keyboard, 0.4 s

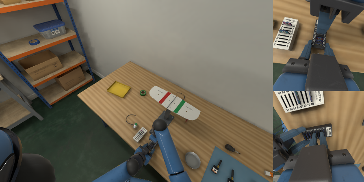R 126 823 286, 0 100 0, 66 0 75, 13. L 88 851 244, 50 64 58, 76 0 -66, 46. Base. Camera 872, 0 74 67, 100 0 0

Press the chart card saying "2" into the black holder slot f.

R> d1 r11 w2 L> x10
